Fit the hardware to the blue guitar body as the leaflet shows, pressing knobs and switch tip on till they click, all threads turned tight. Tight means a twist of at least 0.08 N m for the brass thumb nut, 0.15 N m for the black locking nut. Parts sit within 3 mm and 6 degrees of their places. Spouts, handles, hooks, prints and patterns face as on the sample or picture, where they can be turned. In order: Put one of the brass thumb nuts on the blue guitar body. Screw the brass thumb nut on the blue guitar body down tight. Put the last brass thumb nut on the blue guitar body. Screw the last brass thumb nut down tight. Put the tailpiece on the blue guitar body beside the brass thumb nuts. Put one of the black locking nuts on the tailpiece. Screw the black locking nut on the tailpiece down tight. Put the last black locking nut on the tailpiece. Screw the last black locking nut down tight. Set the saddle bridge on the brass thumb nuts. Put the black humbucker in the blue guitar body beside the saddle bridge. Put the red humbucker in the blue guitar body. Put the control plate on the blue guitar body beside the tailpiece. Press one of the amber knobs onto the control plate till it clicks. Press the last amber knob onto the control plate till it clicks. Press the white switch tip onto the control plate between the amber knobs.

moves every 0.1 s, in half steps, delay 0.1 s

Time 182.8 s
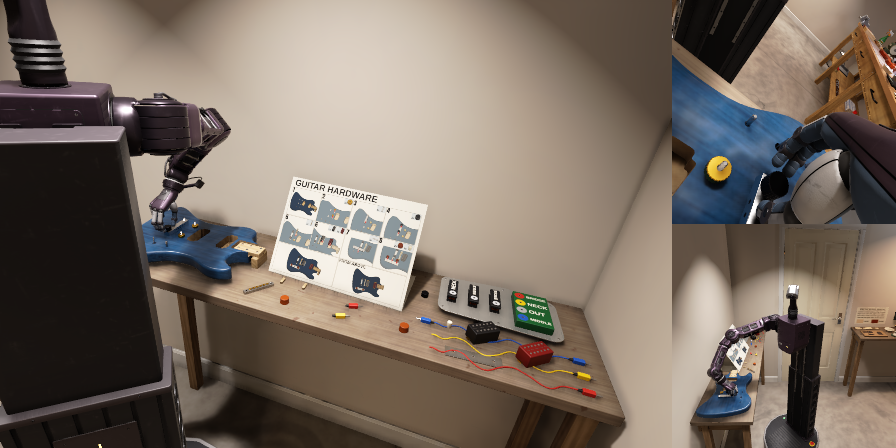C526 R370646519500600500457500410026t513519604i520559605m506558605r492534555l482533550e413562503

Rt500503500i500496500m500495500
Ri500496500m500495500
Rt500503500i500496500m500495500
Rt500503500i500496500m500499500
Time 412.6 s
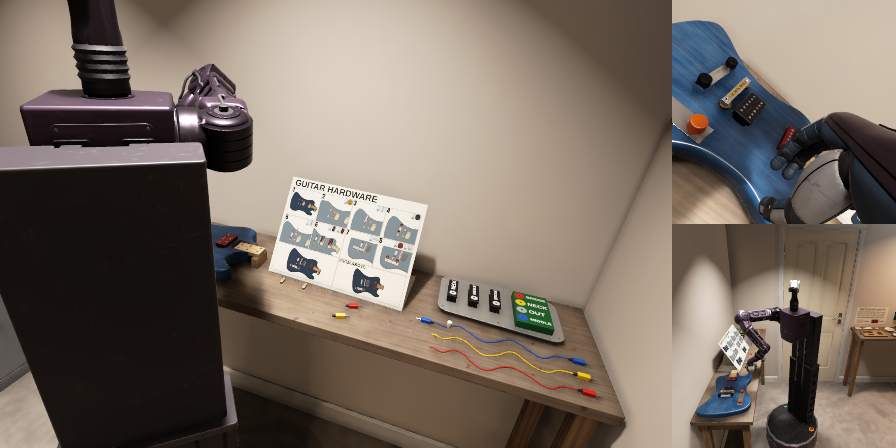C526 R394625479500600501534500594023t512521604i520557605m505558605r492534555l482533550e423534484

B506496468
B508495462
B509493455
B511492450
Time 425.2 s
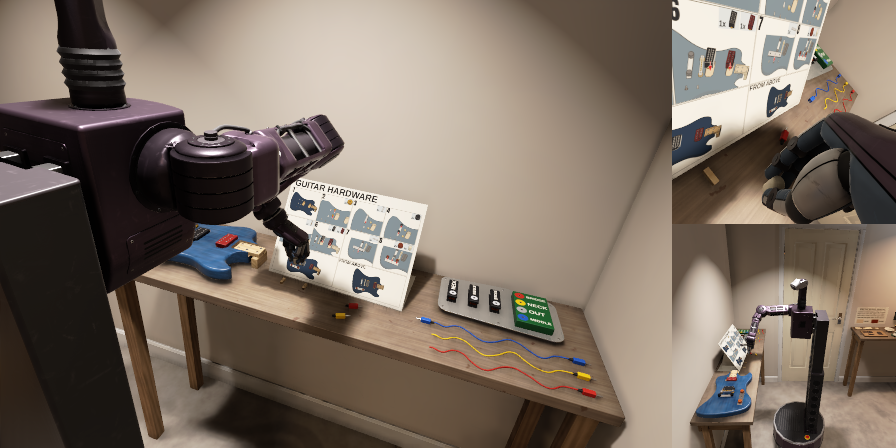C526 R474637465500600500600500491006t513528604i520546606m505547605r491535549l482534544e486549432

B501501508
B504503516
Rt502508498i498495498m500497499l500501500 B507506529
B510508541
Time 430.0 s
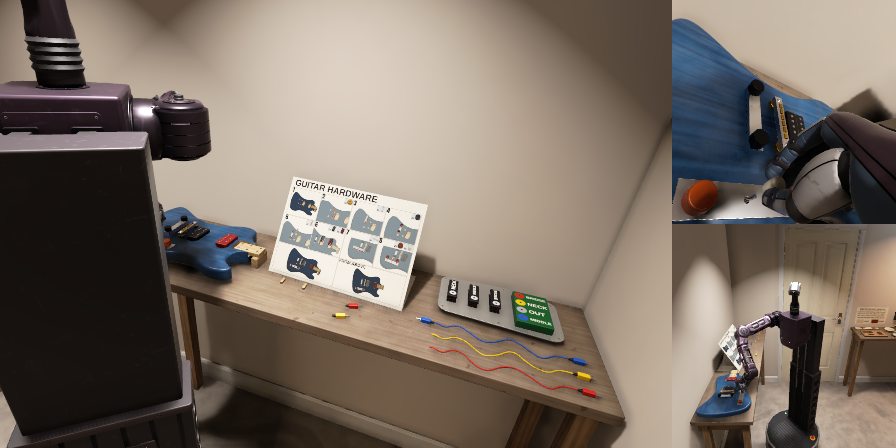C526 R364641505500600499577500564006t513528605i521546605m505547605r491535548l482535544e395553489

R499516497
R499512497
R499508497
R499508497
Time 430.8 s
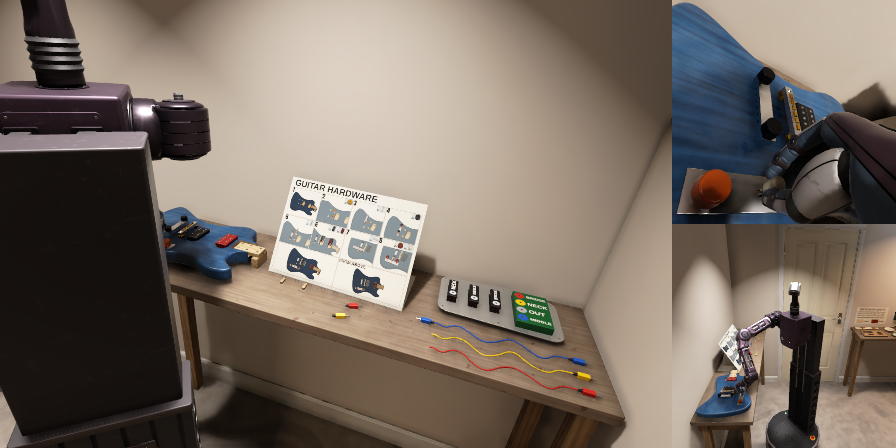C526 R364646505500600499577500564006t513528605i521546605m505547605r491535548l482535544e395557488

hold
R499502497
R499506497
hold
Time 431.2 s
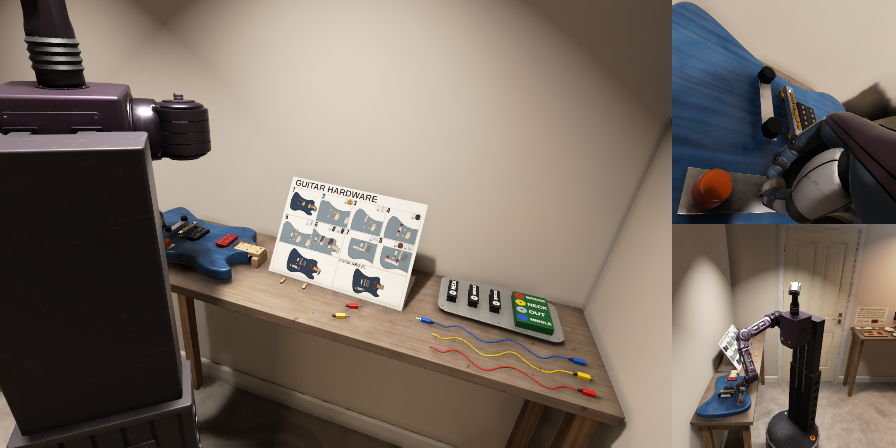C526 R364647505500600499577500564006t513528605i521546605m505547605r491535548l482535544e394557488

hold
hold
Rt500504499i499498500m500499500
Rt499500500i500499500m500499500
Rt500498500i500502500m500502500
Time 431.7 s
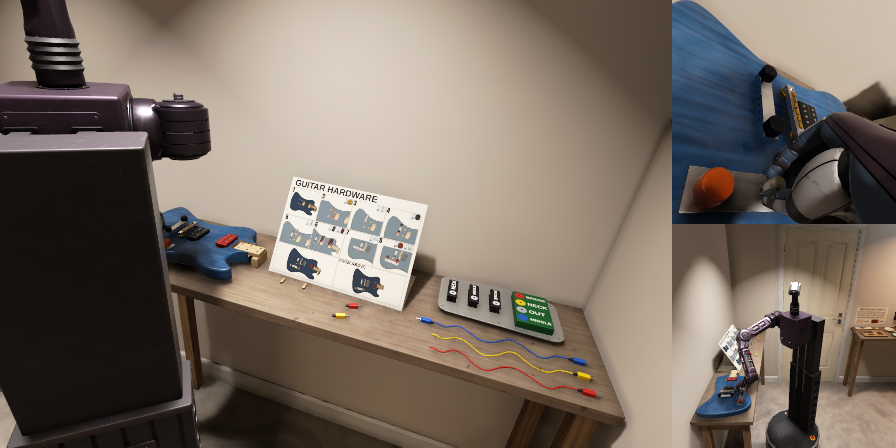C526 R364647505500600499577500564006t512528605i520547606m505547606r491535548l482535544e394557488

Rt500496500i500504500m500504500
Rt500494500i500508500m500508500r500500502l500500501
Rt500496500m500507500r500500503l500498502
Rt500499500r500500503l500499502
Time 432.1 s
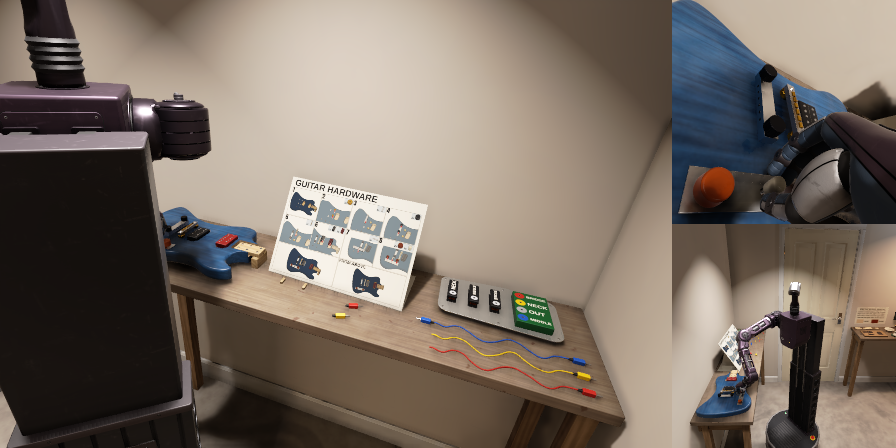C526 R364647505500600499577500564019t512523605i521553605m505554606r491535550l482534545e394558488

Ri499502500r500500503l501498503
R501490498t500499500i499503500m501502500
R500472500l501499502e504472506
R500468500t500507500i500494500m500495500r500499503l500500503e506468507
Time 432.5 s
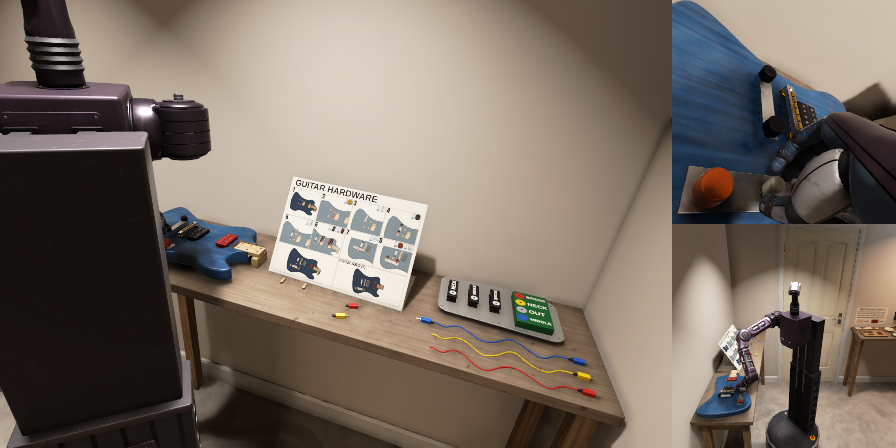C526 R364646505500600499577500564021t512523605i520556605m505556606r491535553l482533548e395557488

R501480498t500507500i500494500e505480504
Ri500494500m500494500e504494502
Rt500506500i500494500m500494500
Rt500505500i500494500m500494500
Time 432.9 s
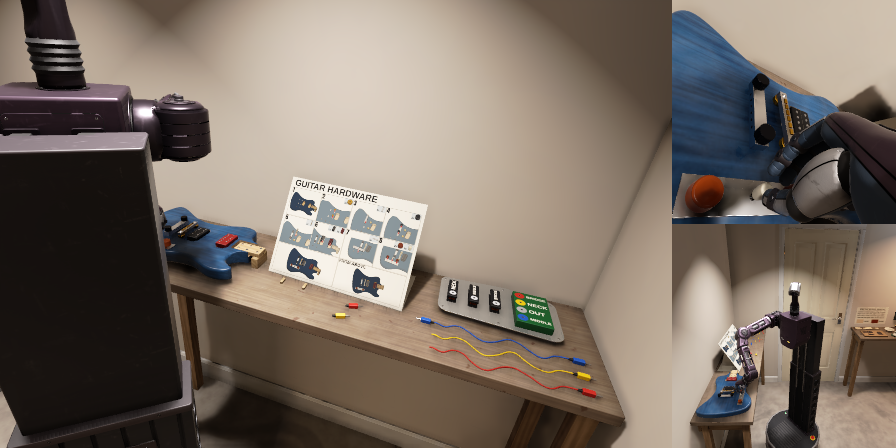C526 R364643505500600499577500564008t512529605i520550606m505550606r491534556l482533550e395553489

Rt500506500i500494500m500494500
R499498497t500506499i500494499m500494499
Rt501506498i499496499m500497499l500500499
R499502497t501511496i499494498m500495497r500500498l501500498
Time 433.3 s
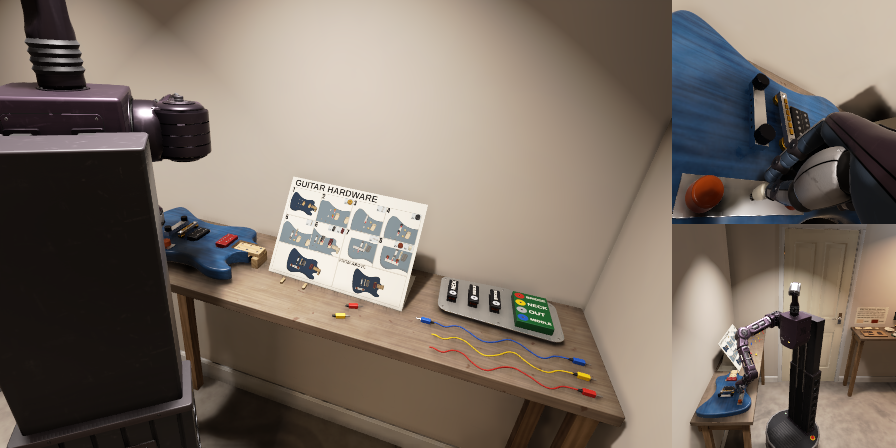C526 R364643505500600499577500564000t512535605i520543606m505544606r491534556l482533550e395553489

R501508498t501510497
R501512498t500504499i500497499m500498499r500500498l501500498
R499514497i499498499r500500498l500500498
R499518497t501509497i498495498m499496498r500500498
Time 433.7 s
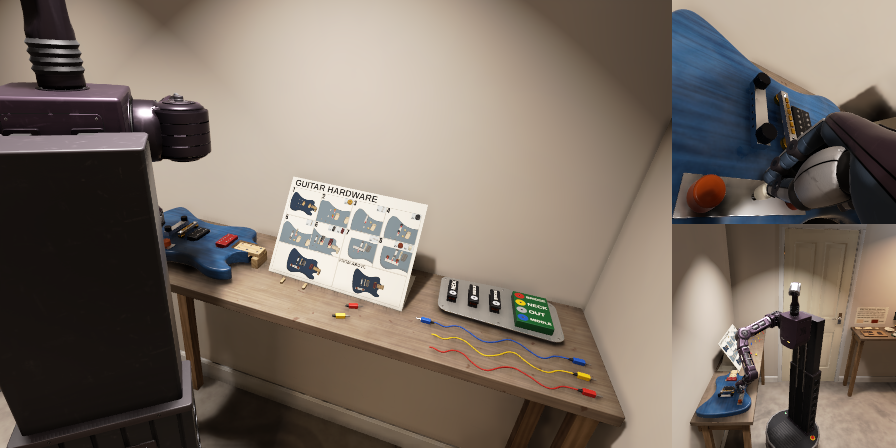C526 R364643505500600500577500564000t513537604i520543605m506543605r491534553l482533548e395554489

R501524498t502514494i497493497m499493497r500500498l500500498
R503528499r500500498
R503532499i498493497r500500498l501501498
R504534500498500499500r500500498l501501498
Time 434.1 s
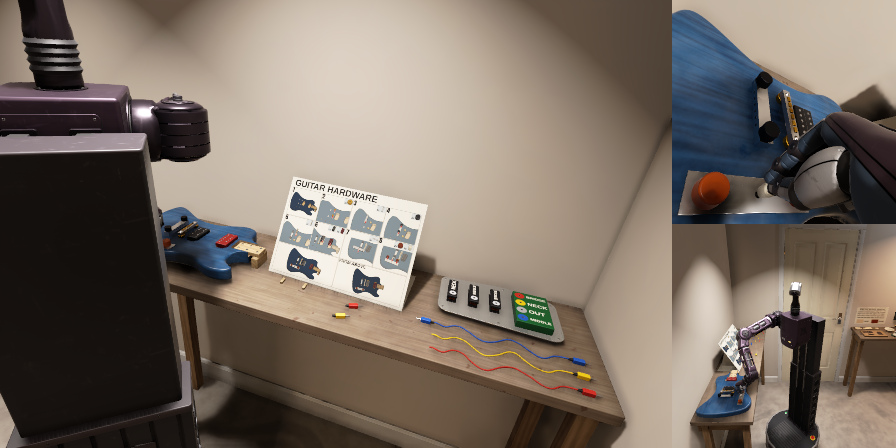C526 R363644505500600501577500564000t513539604i519543605m505541604r492534551l482533546e394555489

Rr500500498
Rr500501498l500501498
Rr500501498
hold
Rt501511496m500496499r500501499l500501499
R504522500t501508497i499494498m500497499
R504512500t501507498i499495499m500498500r500501499
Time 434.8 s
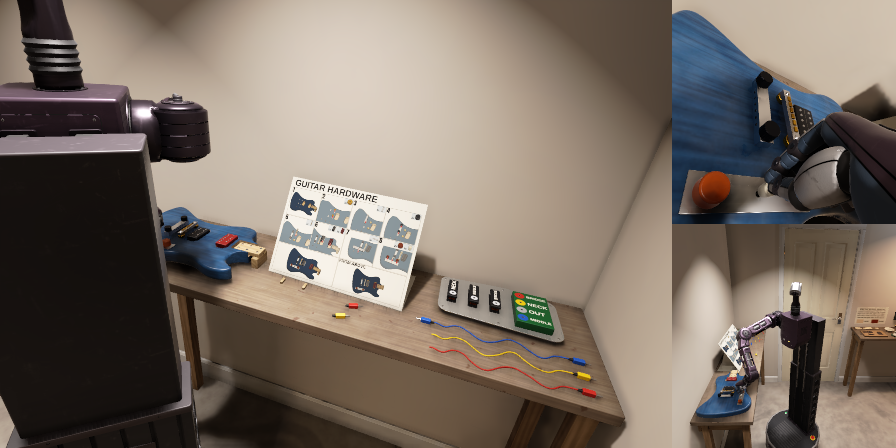C526 R363644505499600501577500564000t513539603i520543605m505541604r492535548l482535543e395555489

R502500501t500505498
R503490499t500505498i499496498m500499500l500500501
R501490498t500500499i500500499m500503500r500499501l500499501
Rt500492500i501509500m500510500r500498505l500498504
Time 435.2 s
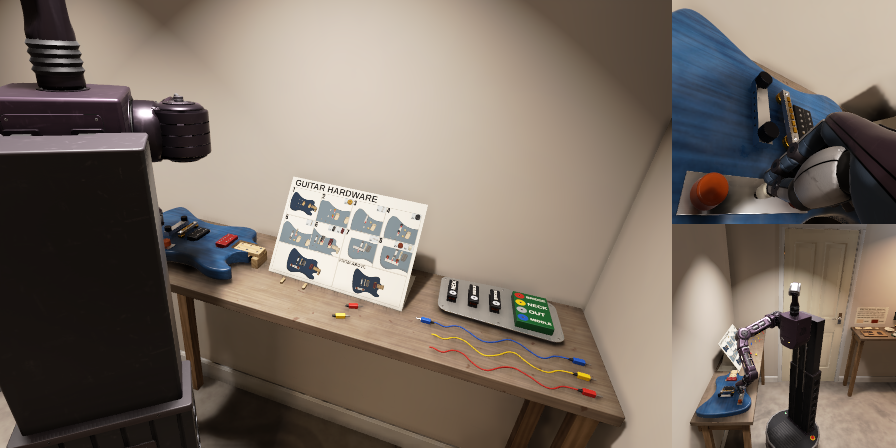C526 R364643505500600499577500564000t513537604i520542605m505542605r492536547l482535543e395554489

Rt500485500i500513500m500514500l501497505
R499498497i500512500m500513501l501499506
Rr500500502
Rr500500502
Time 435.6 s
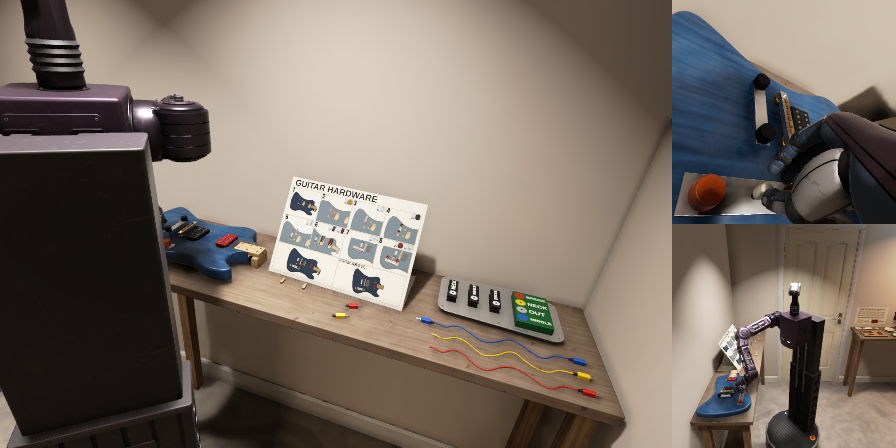C526 R364643505500600499577500564019t513524604i520555605m505556605r492534552l482533549e395554489

Rl500500501
R500502496r500500502
R499510497
R499518497r500500502
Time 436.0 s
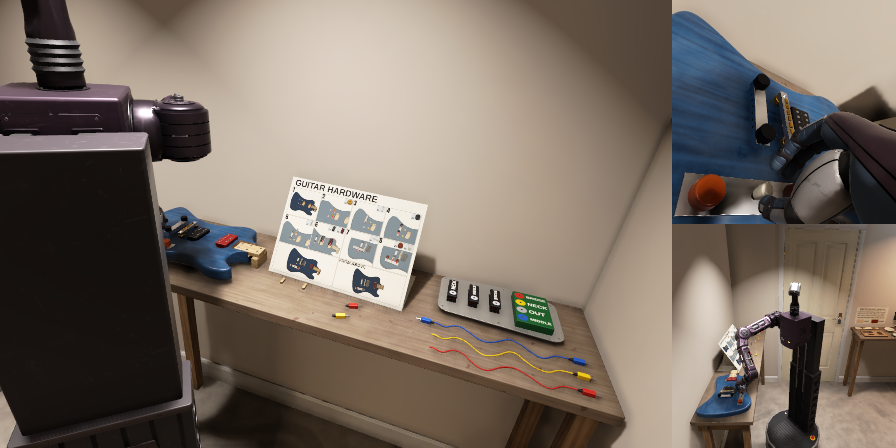C526 R364643505500600499577500564022t513522604i520557605m505557605r492534554l482533550e395554489

R501522498
R501522498
R499514497
R499506497
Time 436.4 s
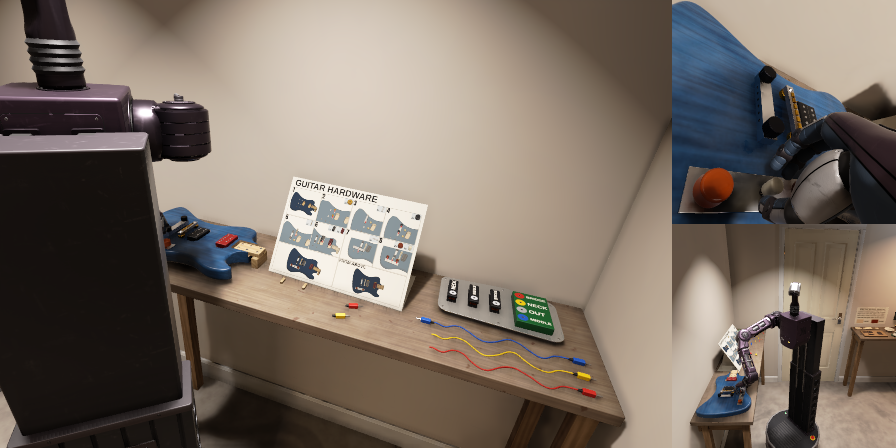C526 R364647505500600499577500564023t513522604i520557605m505557605r492534556l482533550e395557488

hold
Rt500503501i499495500m500495500
hold
Rt500504500i500495500m500495500
Rt500505500i500495500m500495500
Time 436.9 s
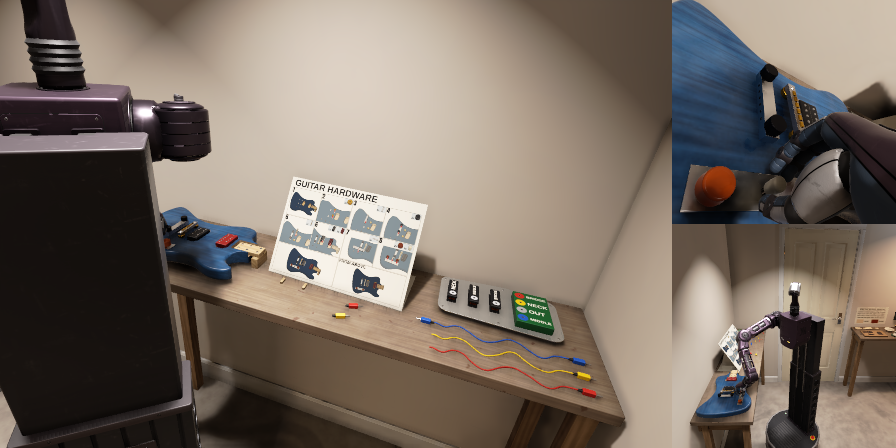C526 R364647505500600499577500564017t513524605i520553605m505554605r492534556l482533550e395558488

Rt500505500i500495500m500495500
Rt500505500i500495500m500495500
Rt499500500i500494500m500495500
Rt500503499i500498499m500499499
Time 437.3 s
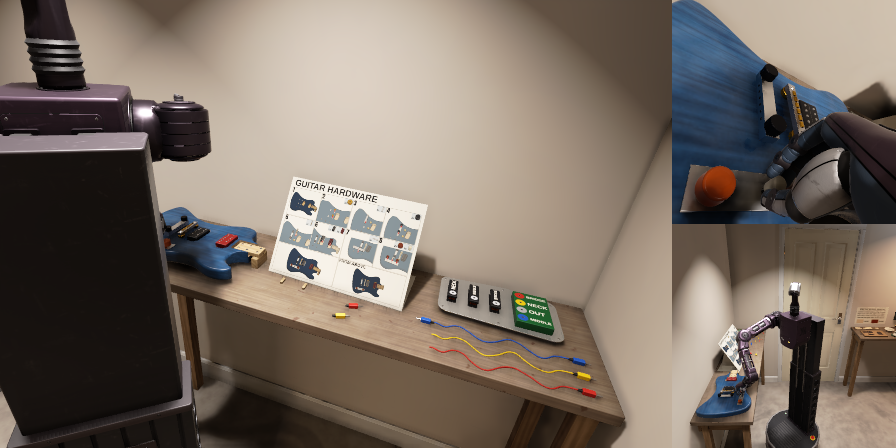C526 R364647505500600499577500564008t513528605i520548606m505549606r492534556l482533550e395558488

Rt500506498i499498499m500498498r500500498l500500499
R499498497t500507498l500500498
R499494497t500507498i499497499m500497499r500500497
R499492497l500500498
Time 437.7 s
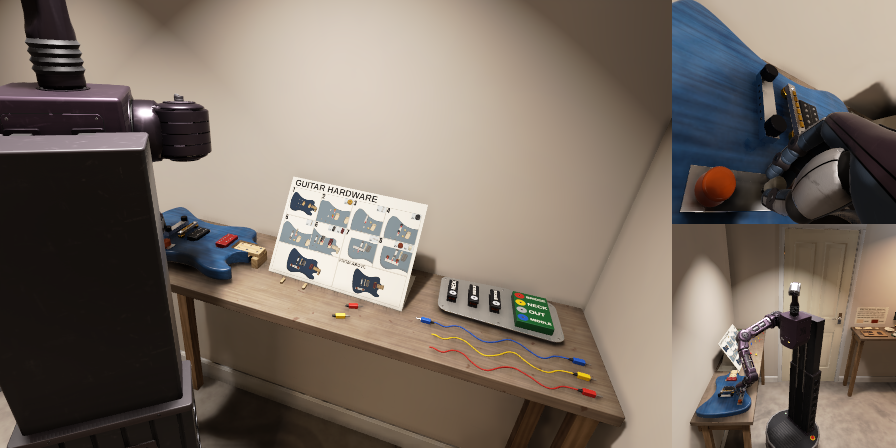C526 R364647505500600499577500564007t513528605i520547606m505548605r492534554l482533549e395558488

R499492497r500500498
R499492497
Rt501506499r500501499l500501499
hold
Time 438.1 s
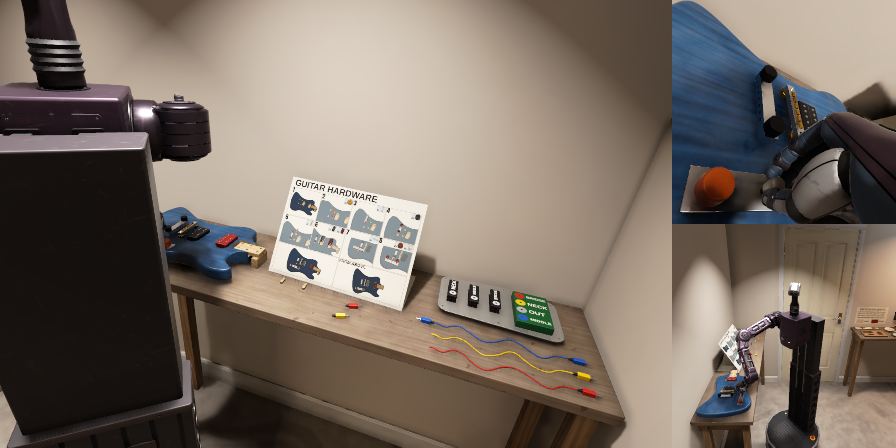C526 R364647505500600499577500564007t513529605i520547606m506549606r492534552l482533547e395557488

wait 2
Rt500503499i500498499m500498499
Rt500500499i500501500m500499500
Rt500498500i500502500m500502500
Rt500496500i500504500m500504500
Rt500493500i500508500m500507499r500500501l500500501
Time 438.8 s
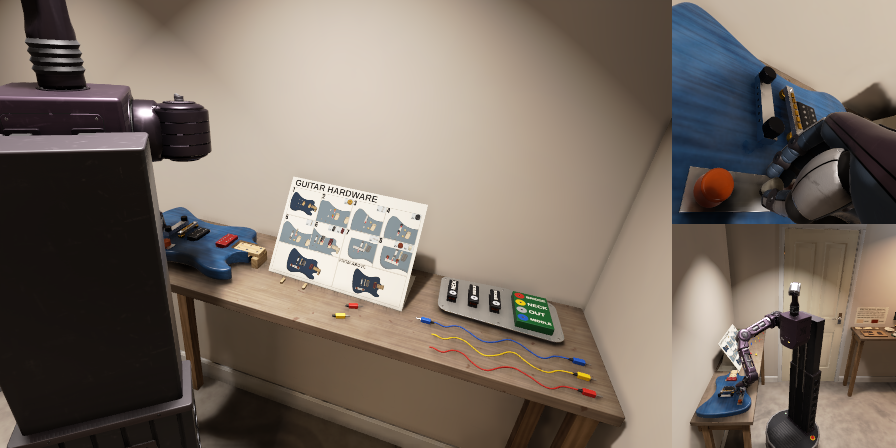C526 R364646505500600500577500564010t513527605i520549606m506550606r492535551l482534546e395557488

Rt500496500i500506500r500500502
Rm500503500l500500501
Rt500501500r500500502l500500501
R501490498t500493500i500508500m500507500r500499502l501499502
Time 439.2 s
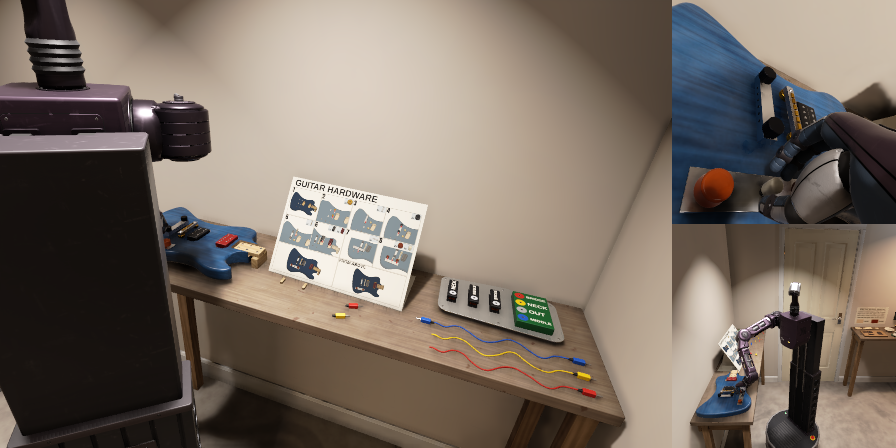C526 R364646505500600499577500564021t513522605i520555606m506556606r492535553l482534548e395557488

R501476498l501499502
R501454498e503462508
R500436494l500500501e501440507
R503422482
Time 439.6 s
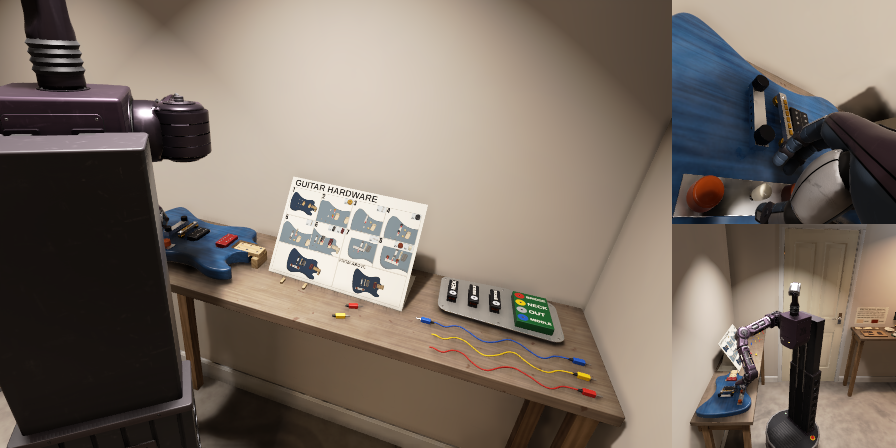C526 R364640505500600500577500564034t512516605i520563606m506563605r492534555l482533550e396554489

R509414465
R514412447e497404492
R516414437e485392479
R517422435e490406476
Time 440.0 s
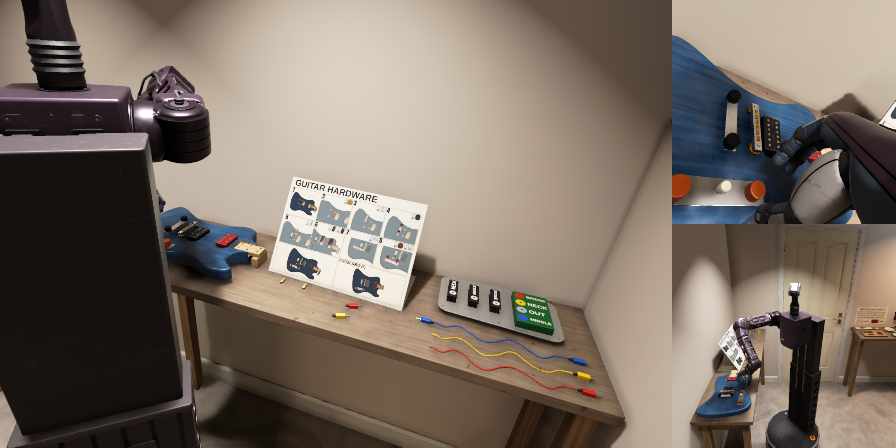C526 R366624498500600500577500564035t512516605i520563606m506563605r492534555l482533550e396537490

R516432442e500428480
R512452457
R505476478
R500492494
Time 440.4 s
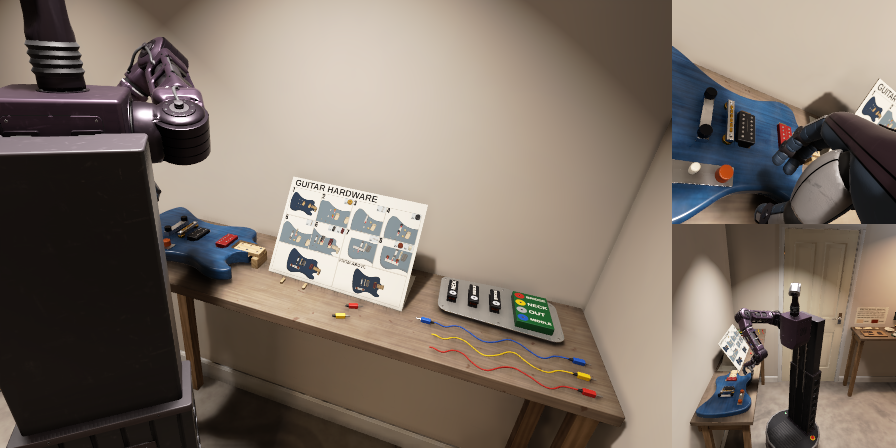C526 R368612488500600500577500564035t512516605i520563606m506563605r492534555l482533550e395521486

hold
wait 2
R499500497
R497502497
hold
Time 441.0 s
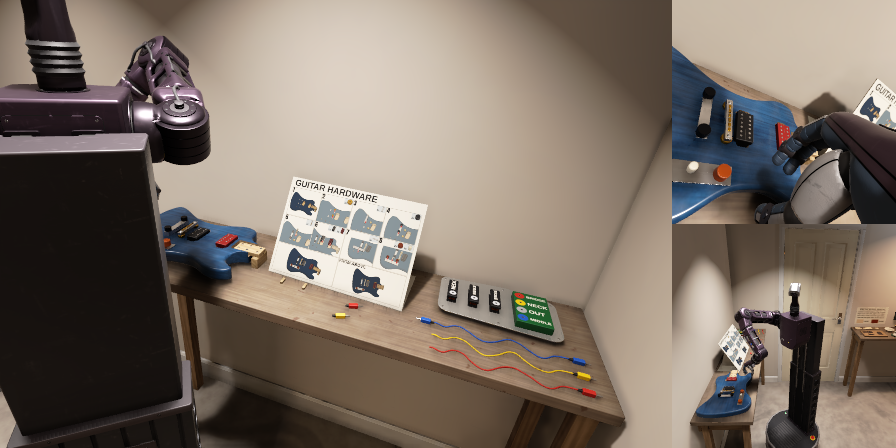C526 R368612488500600500577500564035t512516605i520563606m506563605r492534555l482533550e395522486

hold
R499498497
hold
hold
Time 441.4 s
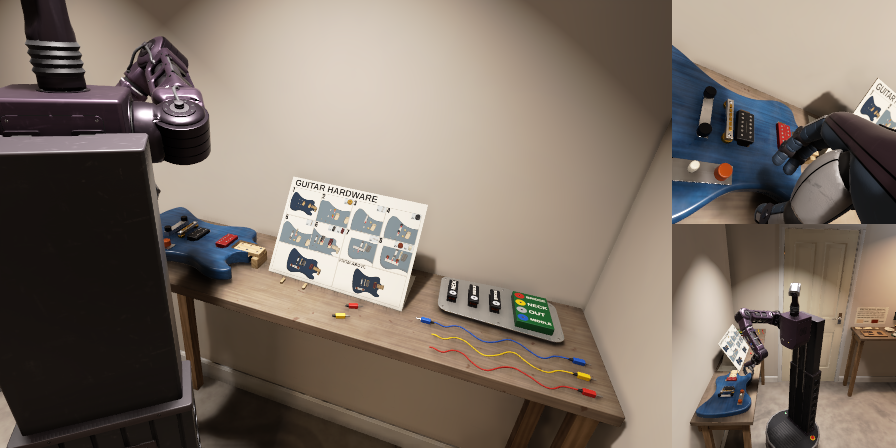C526 R368612488500600499577500564035t512516605i520563606m506563605r492534555l482533550e395522486

hold
hold
hold
hold
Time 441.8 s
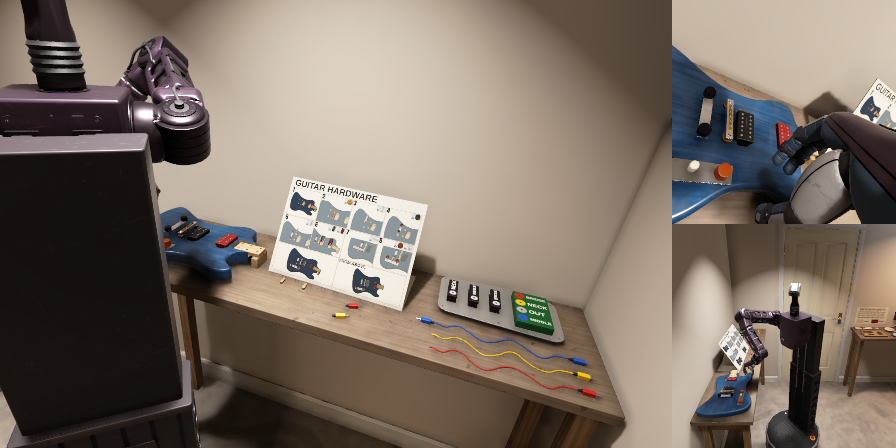C526 R368612488500600499577500564035t512516605i520563606m506563605r492534555l482533550e395522486

hold
hold
hold
hold
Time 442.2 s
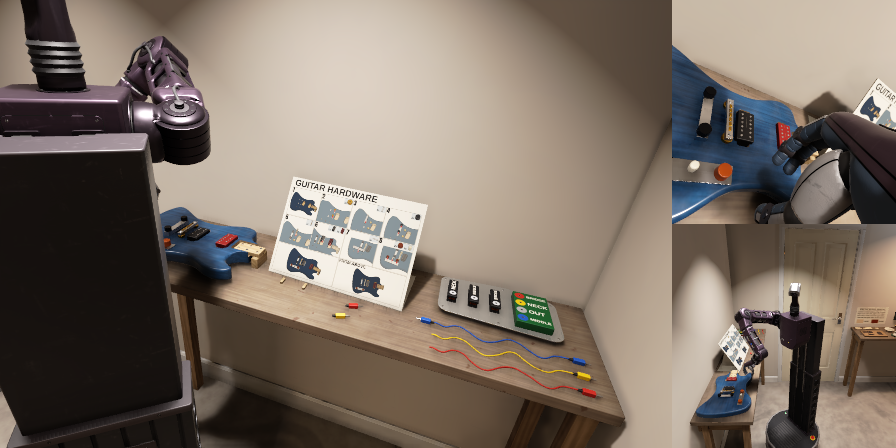C526 R368612488500600499577500564035t512516605i520563606m506563605r492534555l482533550e395522486

done
